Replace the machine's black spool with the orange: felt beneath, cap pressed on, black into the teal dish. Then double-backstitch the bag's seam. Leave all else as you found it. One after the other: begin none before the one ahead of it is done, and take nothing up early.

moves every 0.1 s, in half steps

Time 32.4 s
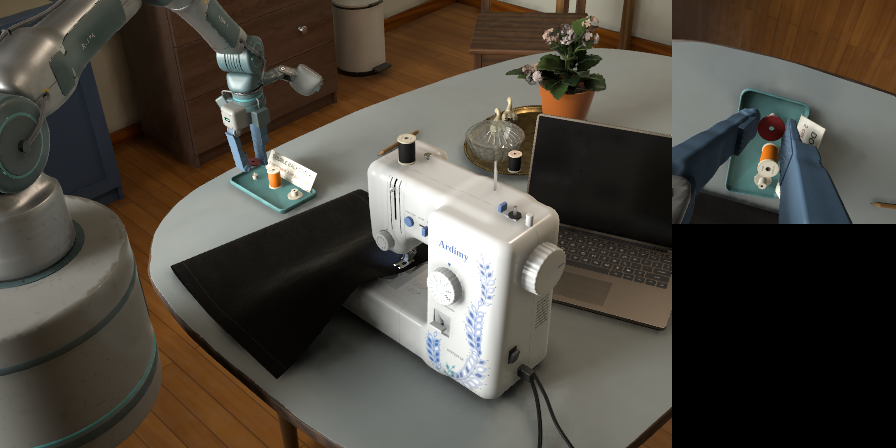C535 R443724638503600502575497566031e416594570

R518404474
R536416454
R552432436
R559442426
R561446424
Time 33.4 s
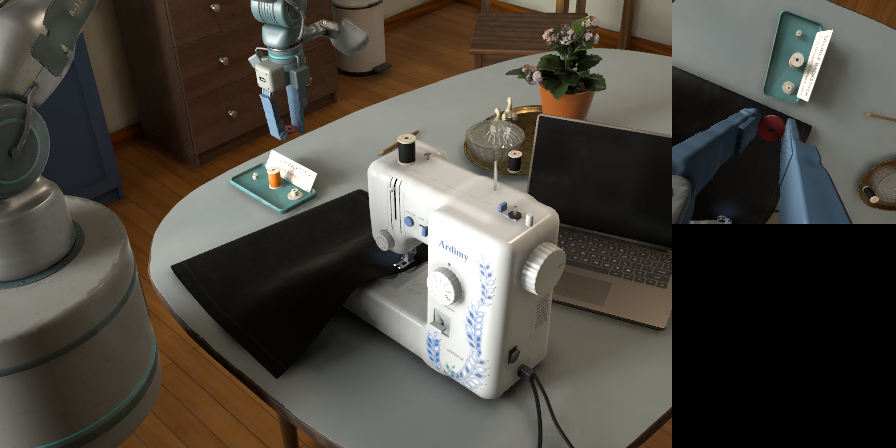C535 R469690604502600502575497566031e428559546

R561448422
R561448422
R561448422
R561446424
R559448424
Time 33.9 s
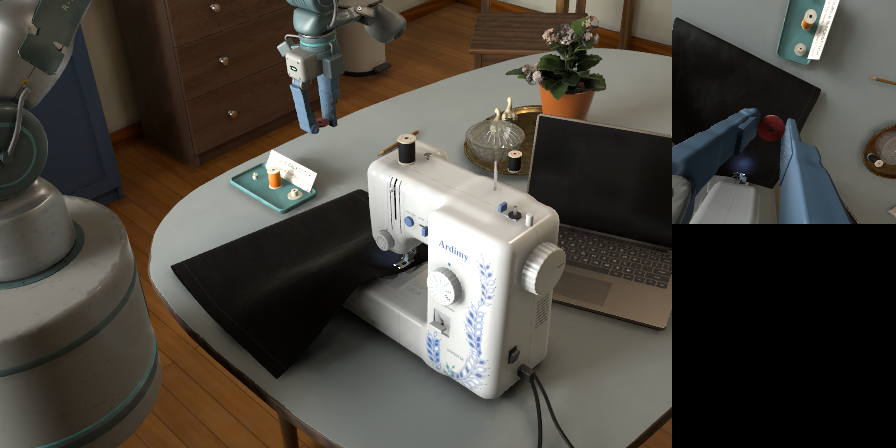C535 R486676583502600502575497566031e433549531

R559448422
R559448422
R561446424
R561448424
R559446424500500500500
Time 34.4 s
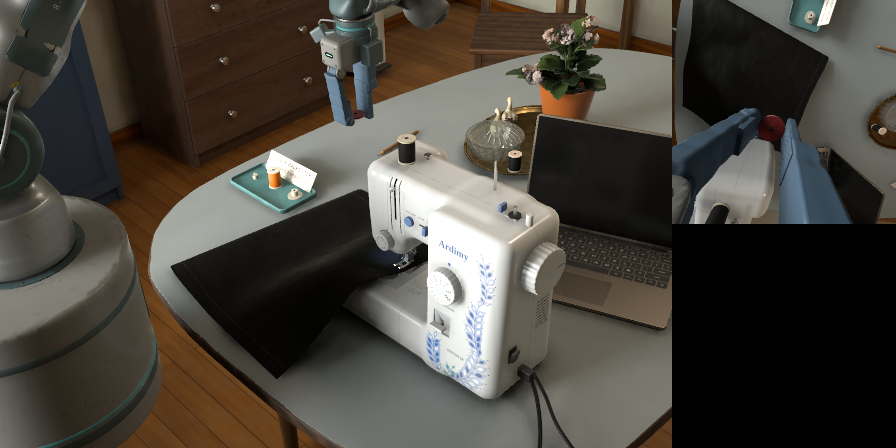C535 R502663562502600502575497566031e436543517

R557448424
R559448424
R559450426
R553458430
R546468438
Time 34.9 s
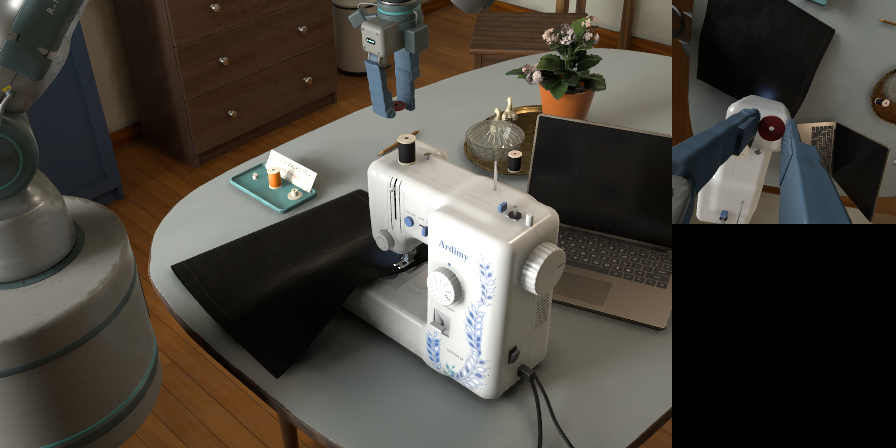C535 R518650542501600503575497566031e440541505

R536478452
R528484464
R524488468
R526490464
R540490448
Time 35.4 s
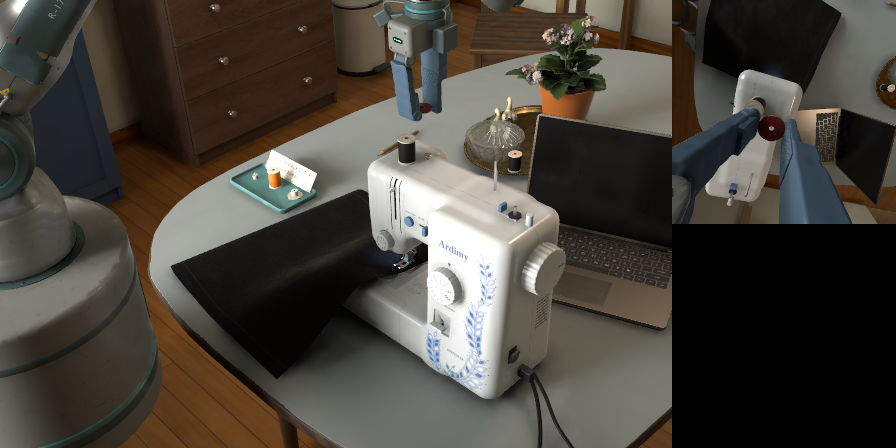C535 R527646531501600502575497566031e444543500

R553490430
R563494418
R565498415
R563502418
R559502424
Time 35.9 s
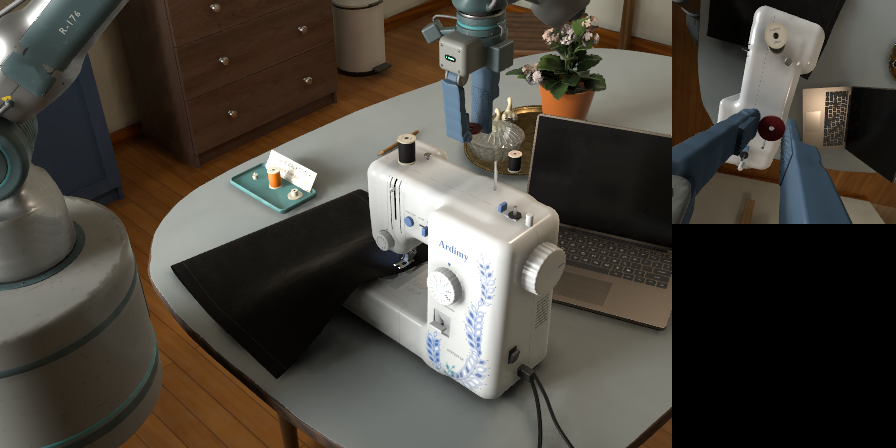C535 R544646510501600503575498566031e454550492

R550502436
R538500450
R522498468498500498500
R510498482
R504496492
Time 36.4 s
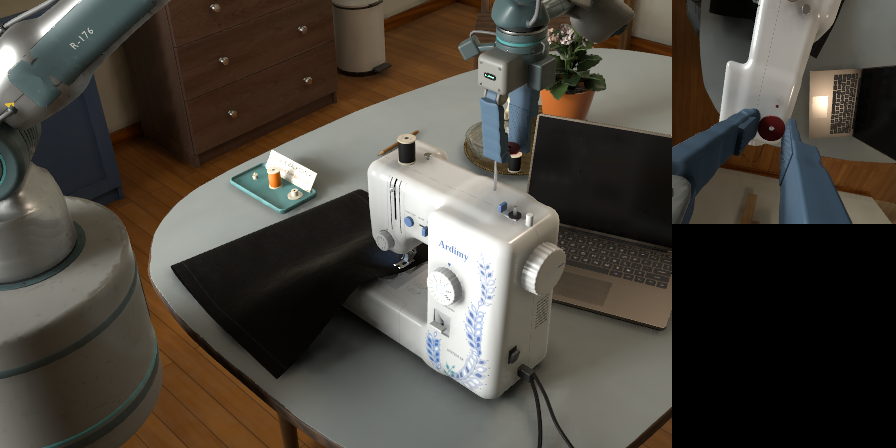C535 R553647498501600502575498566031e460557487

R500498494
hold
hold
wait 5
R494496502
hold
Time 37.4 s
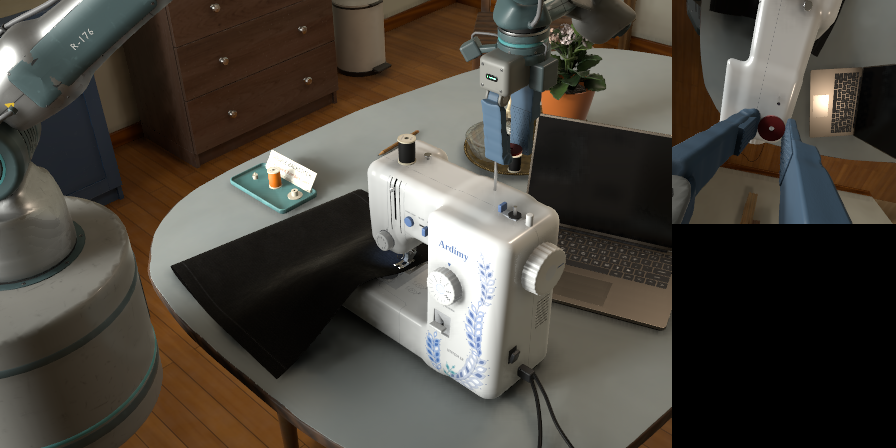C535 R553647497502600502575498566031e460557486

hold
hold
R492502506
R486508514
R480514520
R480516520
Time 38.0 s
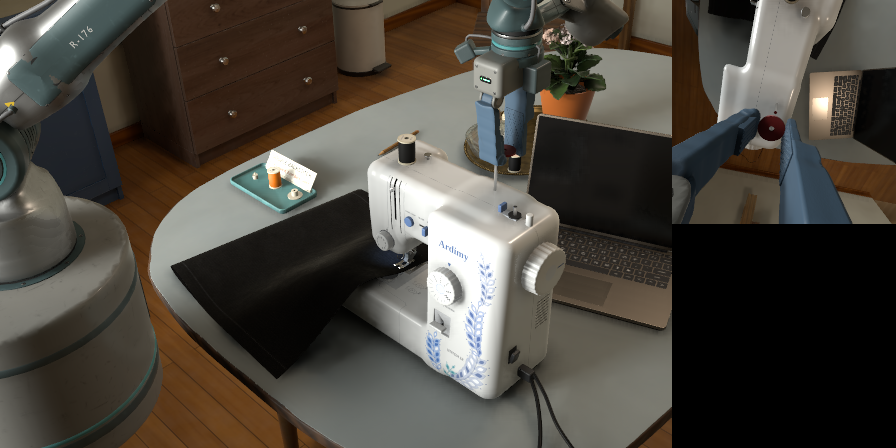C535 R551649500502600502575498566031e459556488

R482516514
R488514508
R492512504
R496510502
R498508500
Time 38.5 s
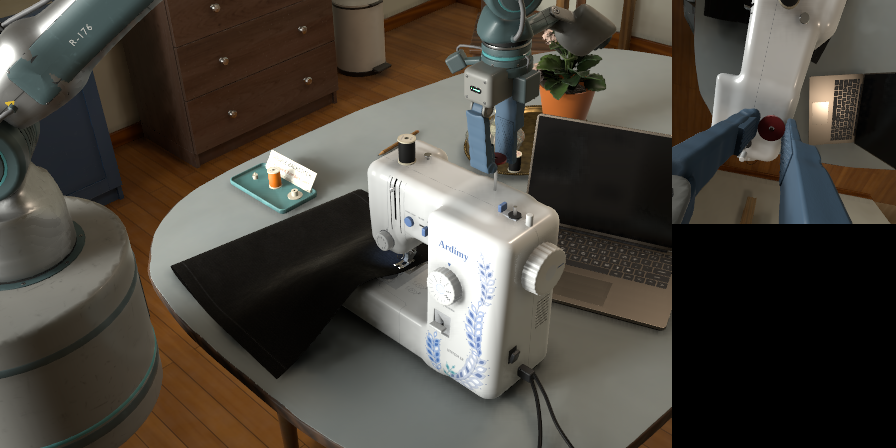C535 R549653502502600502575498566031e459556489

R496506500
hold
hold
hold
R496510502
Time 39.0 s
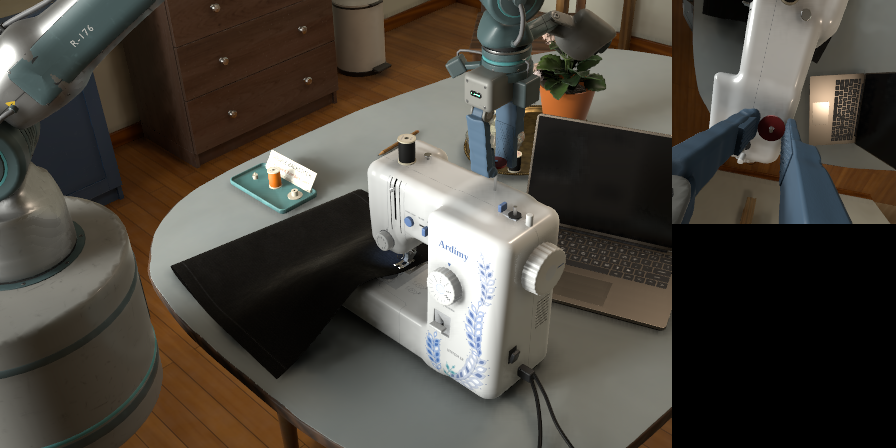C535 R549655502502600502575498566031e459556489

R496524502
R496534502
R496536500502500500505
R496528500
R496516500
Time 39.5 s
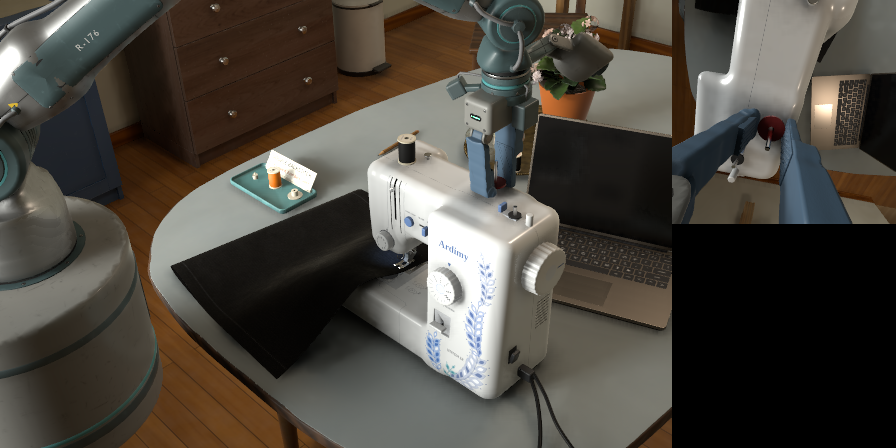C535 R549663502502600502575497566031e461559489

hold
hold
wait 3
R496498500500500500510
R496498500500500500508
hold
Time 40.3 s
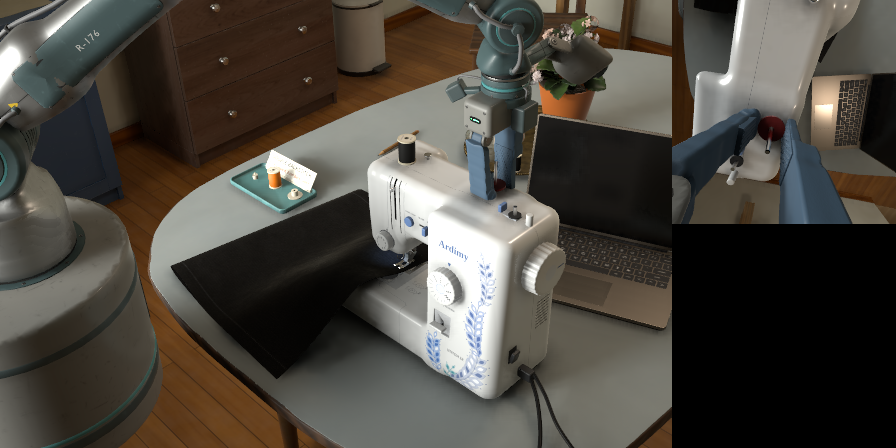C535 R549664502502600502575497566033e462559489

hold
hold
R498496500
hold
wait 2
R498484502
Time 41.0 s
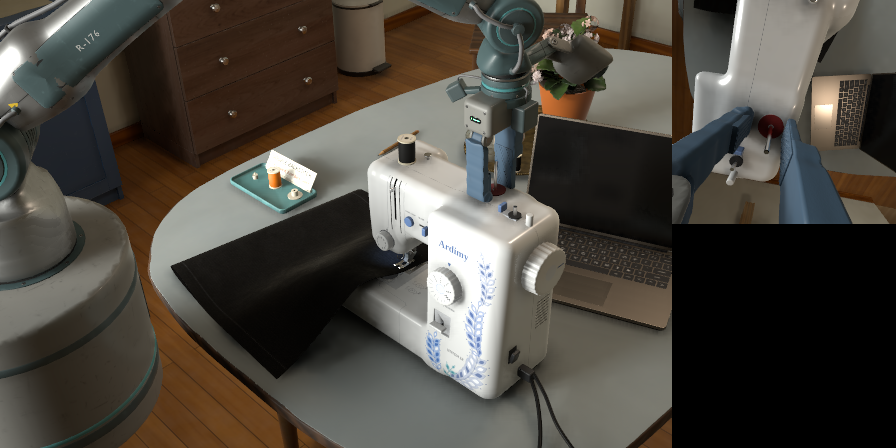C535 R549664503502600502575497566039e462560489

R500468502
R498446502
R496434502500500500505
R492438506
R486454514500498500500
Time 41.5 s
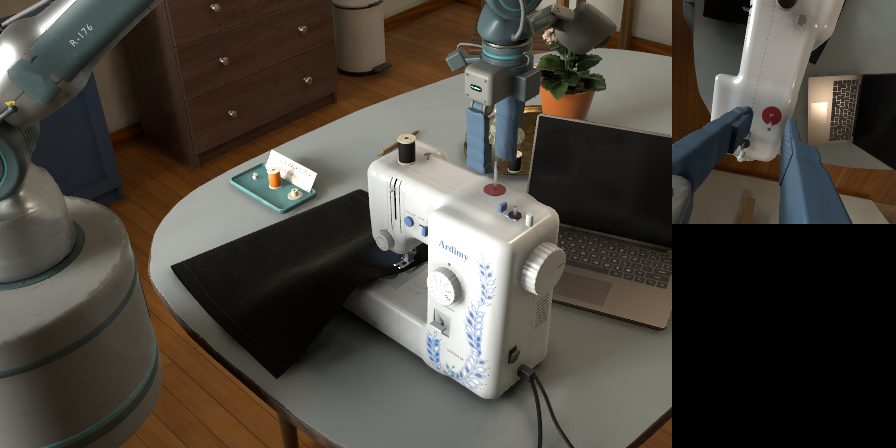C535 R549651503501600502575497566044e459555489

R472470530500492500500
R456480546498484500500
R442488564498478500500
R433492579500476500500
R427494585500476500500
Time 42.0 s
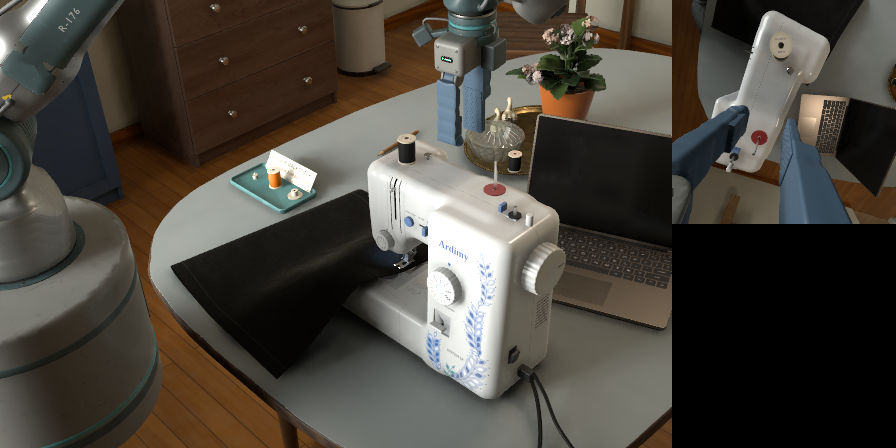C535 R540647515501600501566498575044e450547495

R427492585500476500500
R427492583500474502500
R429494583500474502500
R429498583500476500500
R431500579502476500500
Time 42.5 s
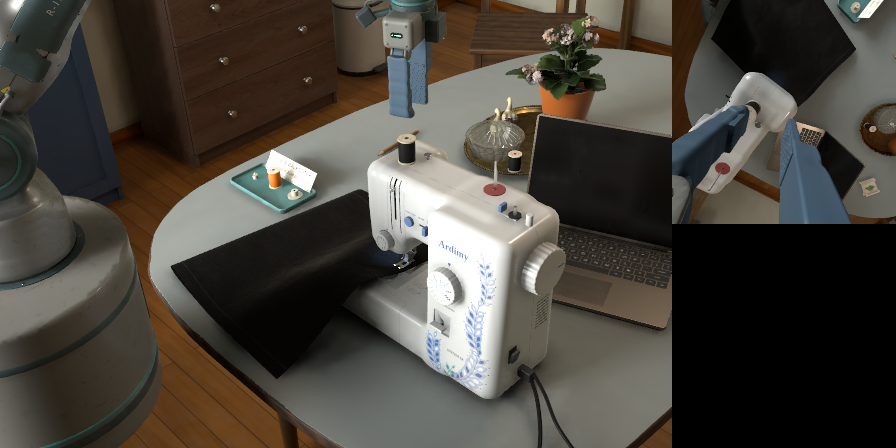C535 R520646541501600501545499589044e440541505

R441504568502480502500
R450508556500484502500
R458512548500484500500
R458516546502484500500
R450524554502482500500
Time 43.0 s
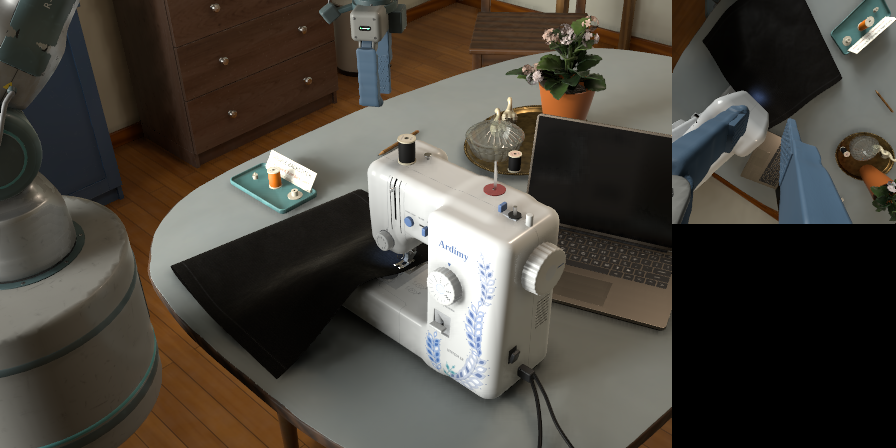C535 R507649556501600501529498596044e434539511

R440538564500478502500
R437548572500476500500
R439552572500476500500
R437554570500474500500
R439556570500474500500
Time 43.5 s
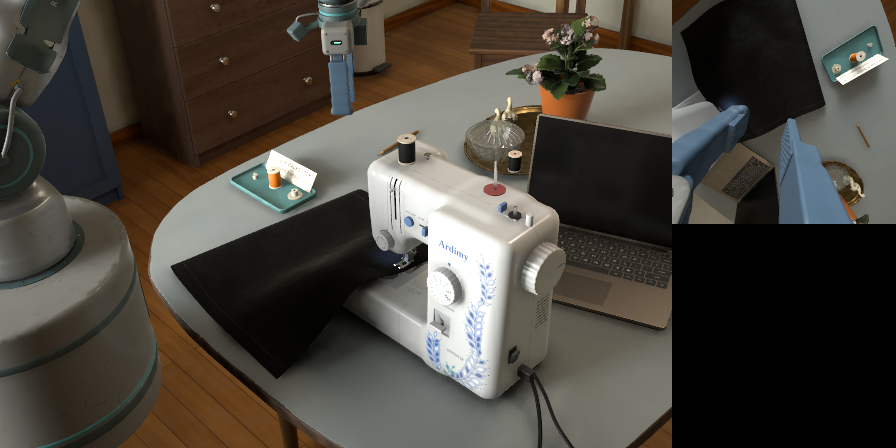C535 R492662575500600501507499600044e432544523

R439556570502476500500
R439554570502476502500
R439554568500476502500
R441556570500476500500
R441556570502474500500
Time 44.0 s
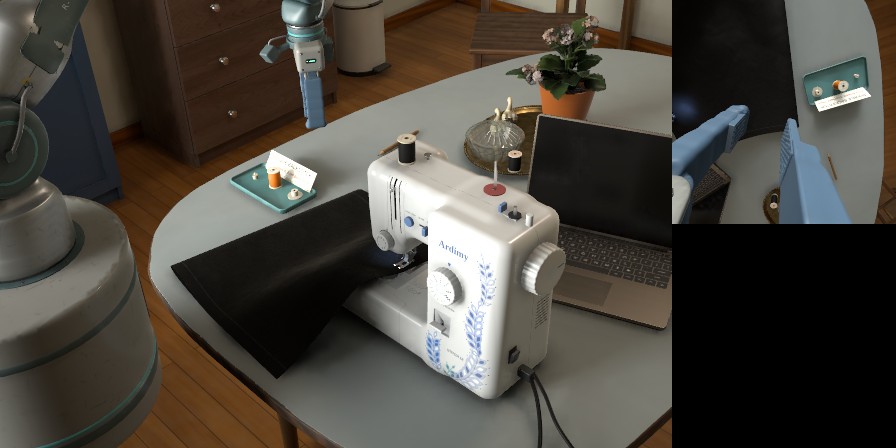C535 R476678595500600500484500599044e429552538

R439554568502474500500
R439554568502476500500
R441554568502476500500
R441556568500476500500
R441556568500476500500
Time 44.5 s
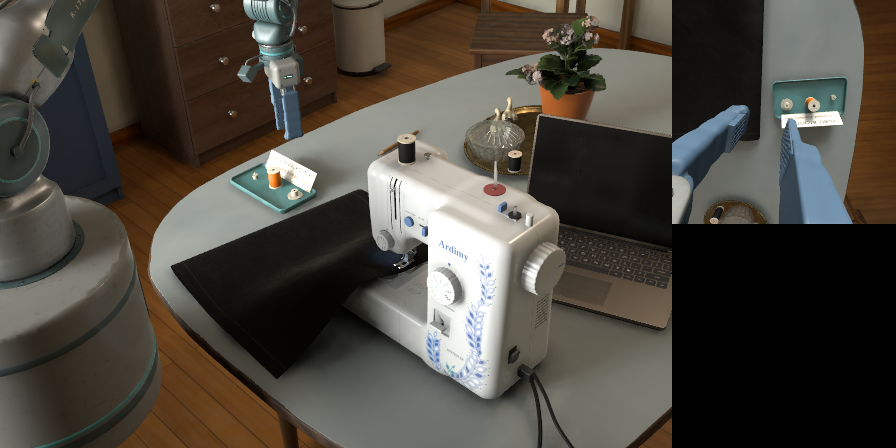C535 R460694614500600499462500592044e424565553

R444554564502476500500
R450552556502478502500
R462552540502482502500
R476554526502488500500
R486554514
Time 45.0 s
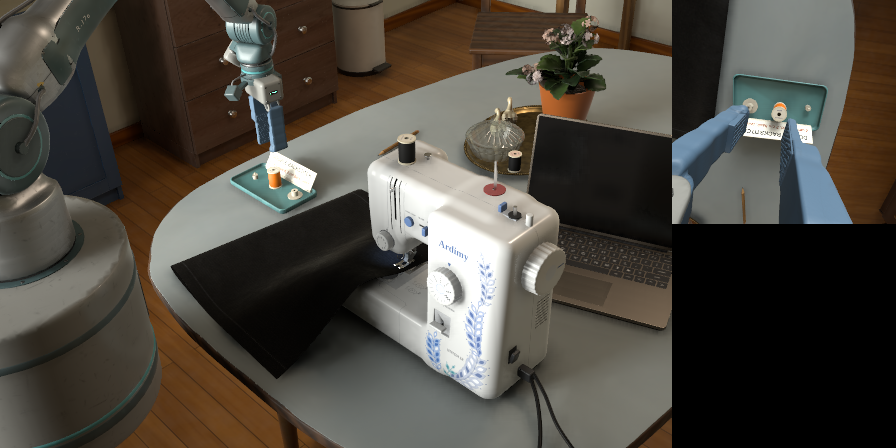C535 R449709628500600499445500584044e420580564

R492552508
R496536504
R498518500
R500506498
R500502496
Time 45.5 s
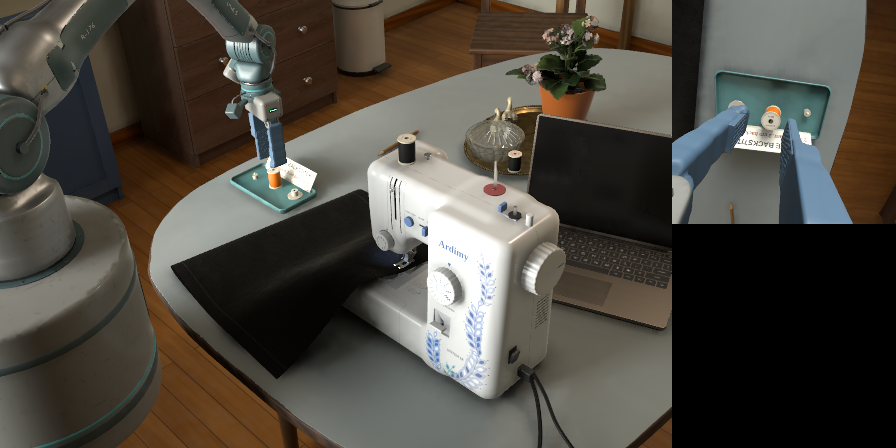C535 R448718630500600500445500584044e420587567

hold
R500498498
hold
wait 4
R504496494
hold
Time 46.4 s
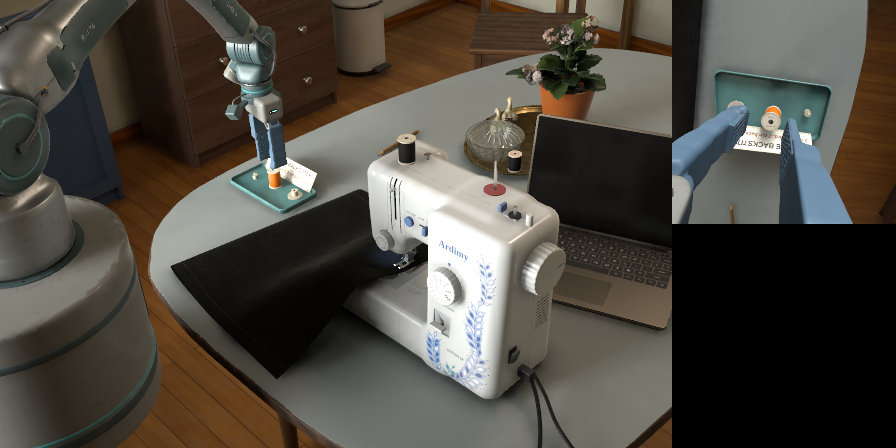C535 R448719629500600500445500584044e420587566

hold
hold
R502510498500490500500
R504524496500482500493
R506538494500484500500
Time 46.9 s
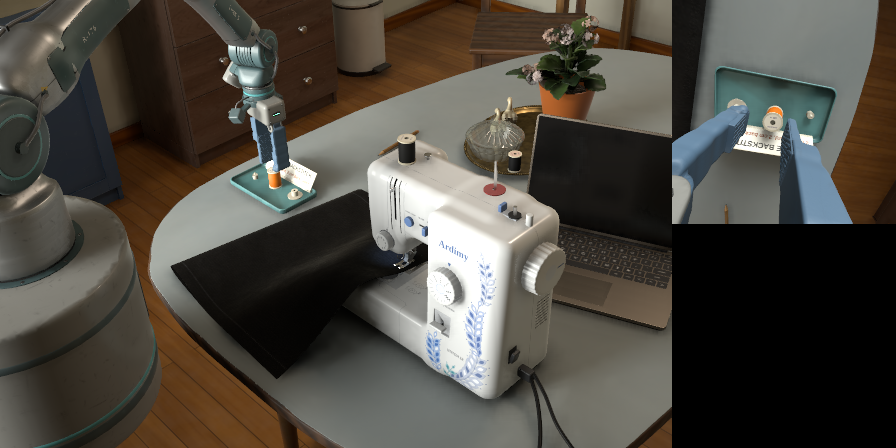C535 R449721629500600500440500580041e421590567

R504544494500490500500
R502538496
R502546492
R504522496
R502508494
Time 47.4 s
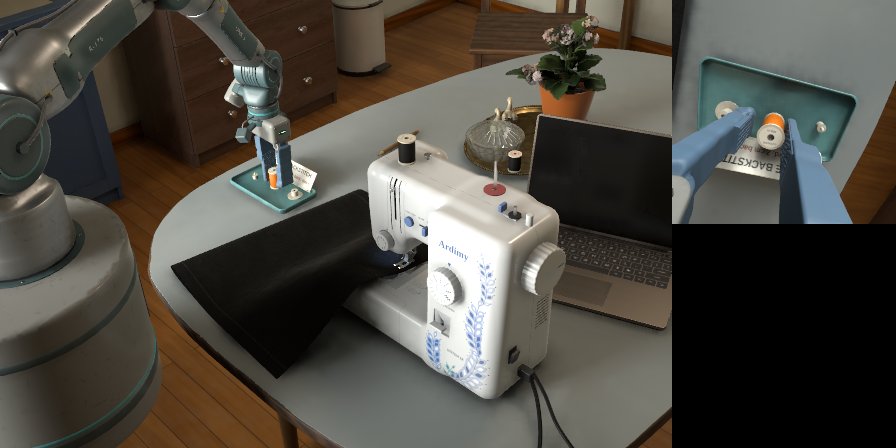C535 R450731628499600499436500577037e422597568

R500502496
hold
hold
R500496498500500500484
hold
hold
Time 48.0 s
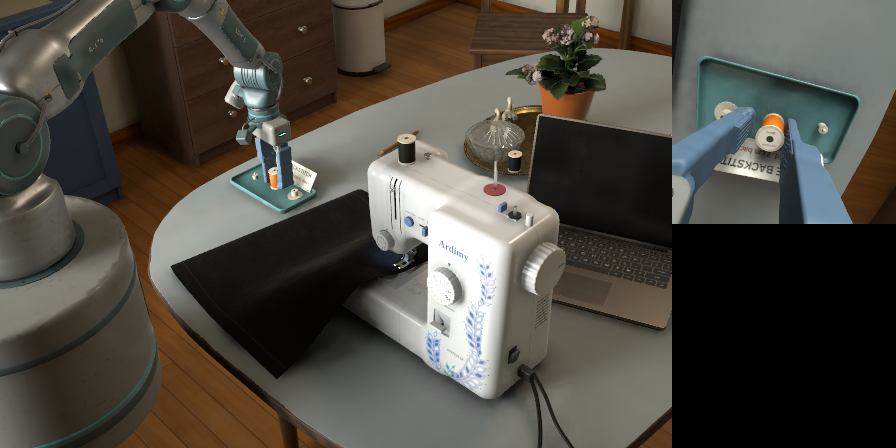C535 R450732628500600499436500577037e422598569

hold
hold
hold
R500498496500500500493
hold
hold
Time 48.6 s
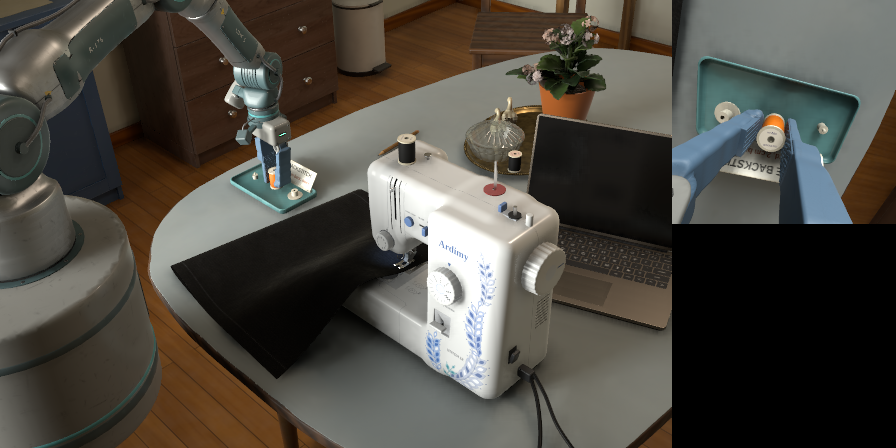C535 R450732628500600499436500577027e422598569

R500486498
R500470498
R500446498500498500500
R500426496500496500500
R504416492500494500500
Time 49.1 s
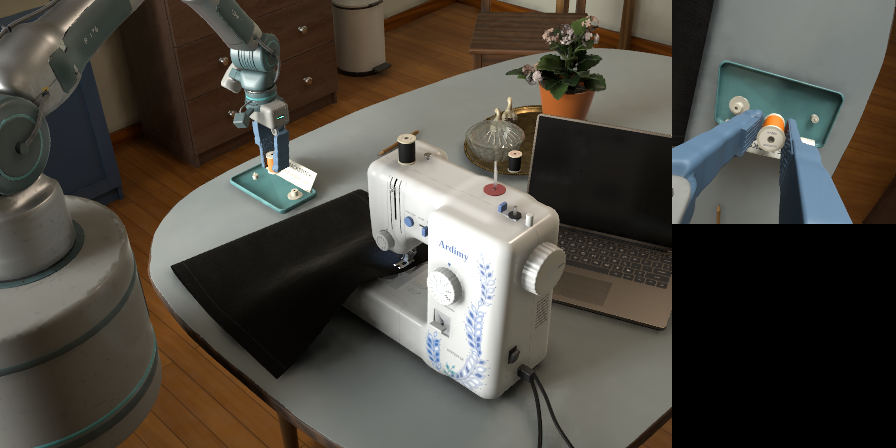C535 R450722628500600500435500576027e421590567

R510414484500494500500
R524422470500494500500
R536432456500494500500
R548440440498494502500
R555444430498494500500
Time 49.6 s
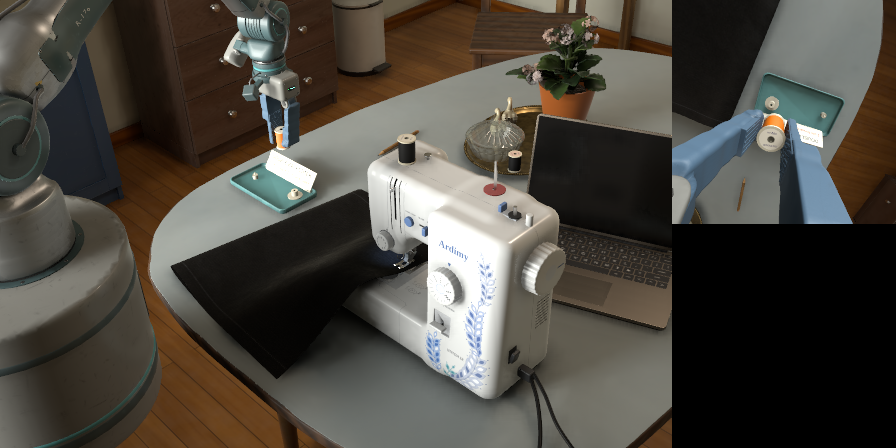C535 R457703619500600500431500572027e424573558

R557446426500494500500
R557446426500494500500
R559446426498494500500
R559446426498494500500
R557446426498494500500
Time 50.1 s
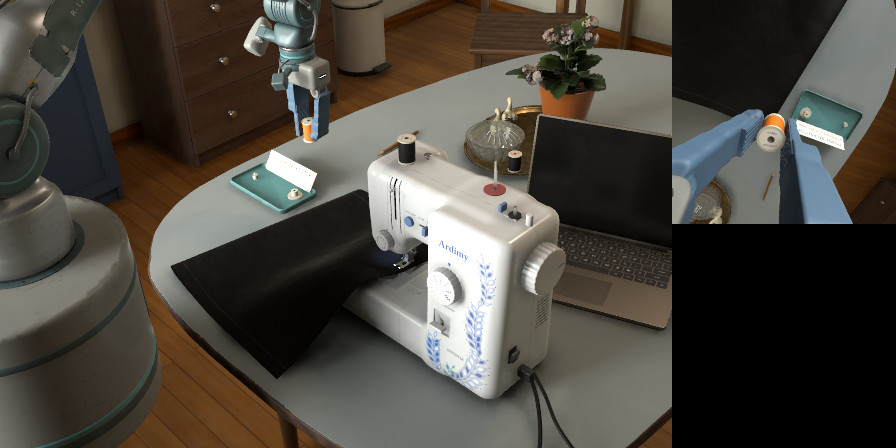C535 R474688598500600500426499568027e430559544

R557446426498494500500
R557446426498494500500
R557446428498494500500
R557446428498494500500
R557446428500492498500
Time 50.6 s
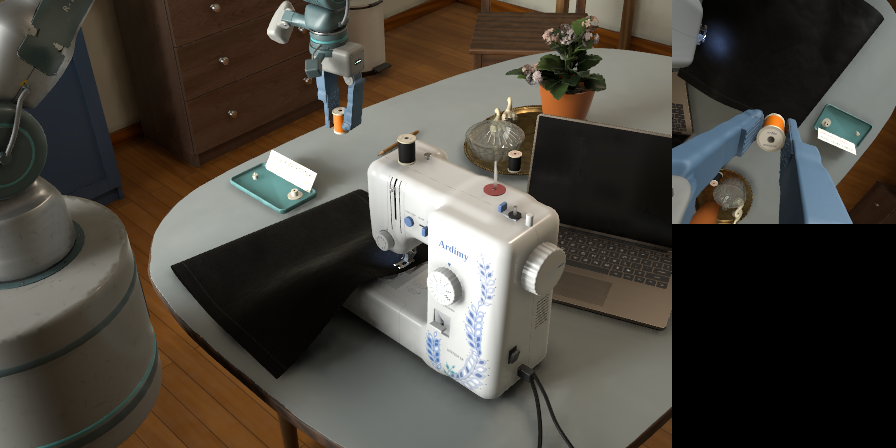C535 R490674578499600500422500563027e434550529

R557446426500492498500
R555446428498494500500
R555446428498494500500
R557446428498494500500
R557446428498494500500
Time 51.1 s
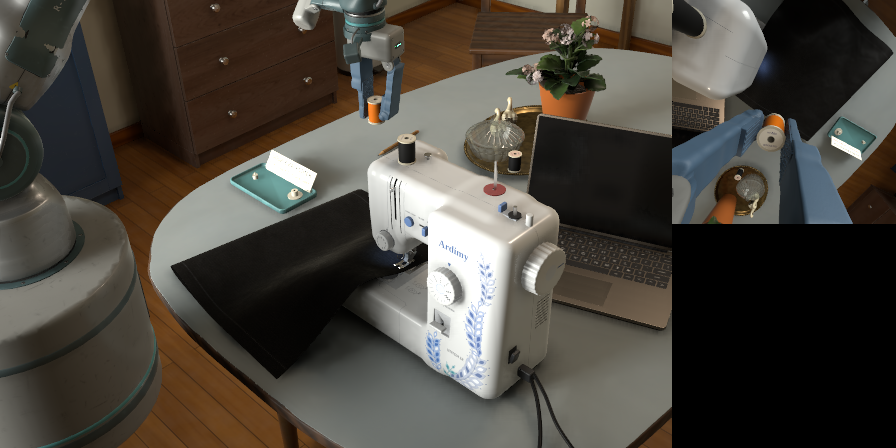C535 R505660558499600500418499558027e437544516

R555446428498494500500
R555446428500494498500
R555448428500494498500
R555450428498494500500
R557458428498494500500
